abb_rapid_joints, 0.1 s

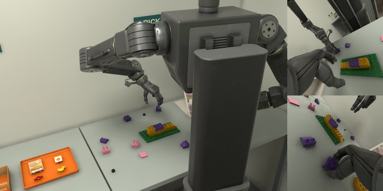R joints -9 41 -58 109 -14 -39 44, 251 -99 18, 0 0 -100, 83 55 0, 29, tips 13 17 104, 20 58 105, 5 58 105, -8 34 55, -18 33 50. L joints 62 37 -96 86 113 -61 -99, 400 92 146, 0 -9 -100, 66 75 -7, 55, tips 12 -5 104, 20 -73 105, 6 -73 105, -8 -34 53, -18 -33 47. Torso joints 912. Base. Camera -761 405 817, 86 -20 -46, -24 -97 -3
T_ROB_R: MoveAbsJ [-9.4,40.6,-58.0,109.1,-14.1,-38.7,43.9], vmax, fine, tool0;
T_ROB_R: g_MoveTo 28.7;
T_ROB_R: Set_thumb [12.6,16.7,104.5];
T_ROB_R: Set_index [19.9,57.8,105.3];
T_ROB_R: Set_middle [5.4,58.2,104.9];
T_ROB_R: Set_ring [-8.0,34.2,55.1];
T_ROB_R: Set_little [-17.7,32.9,49.8];
T_ROB_L: MoveAbsJ [61.9,36.9,-96.4,85.9,113.4,-60.5,-99.0], vmax, fine, tool0;
T_ROB_L: g_MoveTo 55.3;
T_ROB_L: Set_thumb [12.4,-5.2,104.2];
T_ROB_L: Set_index [19.5,-73.1,105.5];
T_ROB_L: Set_middle [5.8,-72.9,105.0];
T_ROB_L: Set_ring [-8.4,-33.8,53.2];
T_ROB_L: Set_little [-18.4,-33.3,47.2];
Set_torso [911.6];
Set_base [0.0,0.0,0.0];

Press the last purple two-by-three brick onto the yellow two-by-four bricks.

T_ROB_R: MoveAbsJ [-9.0,40.4,-58.2,109.8,-13.6,-39.8,43.5], vmax, fine, tool0;
T_ROB_R: g_MoveTo 11.1;
T_ROB_R: Set_thumb [15.6,47.4,94.0];
T_ROB_R: Set_index [17.9,43.9,101.3];
T_ROB_R: Set_middle [4.4,46.1,99.9];
T_ROB_R: Set_ring [-8.0,34.2,53.2];
T_ROB_R: Set_little [-17.7,32.9,48.3];
T_ROB_L: MoveAbsJ [60.9,40.4,-92.8,79.8,116.8,-53.8,-91.6], vmax, fine, tool0;
T_ROB_L: g_MoveTo 55.4;
T_ROB_L: Set_thumb [12.4,-4.9,104.2];
T_ROB_L: Set_index [19.5,-72.7,105.5];
T_ROB_L: Set_middle [5.8,-72.6,105.0];
T_ROB_L: Set_ring [-8.4,-33.4,54.4];
T_ROB_L: Set_little [-18.0,-33.1,47.8];
Set_torso [912.6];
Set_base [0.1,0.1,0.0];
